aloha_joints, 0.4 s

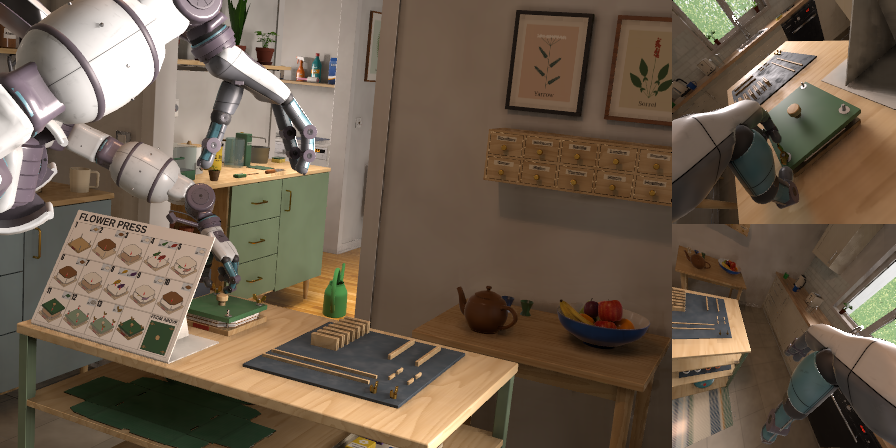R joints 96 105 -40 124 -79 88 -157, 393 -514 532, 1 -1 -100, 100 0 1, 119, tips 21 -14 152, 30 130 154, 6 130 155. L joints 110 81 -119 104 118 -40 -56, 565 445 57, 0 0 -100, -52 85 0, 29, tips 24 -24 133, 24 -93 135, 9 -54 91. Torso joints 532. Base. Camera 69 -1783 687, 34 92 -18, 94 -33 8
[1.924, 1.422, -2.074, 1.810, 2.054, -0.705, -0.976, 0.25, 0.024, -0.024, 0.133, 0.024, -0.093, 0.135, 0.009, -0.054, 0.091, 1.674, 1.835, -0.694, 2.167, -1.374, 1.533, -2.732, 1.00, 0.021, -0.014, 0.152, 0.030, 0.130, 0.154, 0.006, 0.130, 0.155, 0.532, 0.000, 0.000, 0.000]

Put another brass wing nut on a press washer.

[1.988, 1.432, -2.105, 1.823, 2.049, -0.734, -0.954, 0.25, 0.024, -0.024, 0.133, 0.024, -0.093, 0.135, 0.009, -0.055, 0.092, 1.673, 1.832, -0.694, 2.166, -1.376, 1.534, -2.731, 1.00, 0.021, -0.014, 0.152, 0.030, 0.130, 0.154, 0.006, 0.130, 0.155, 0.532, 0.000, 0.000, 0.000]
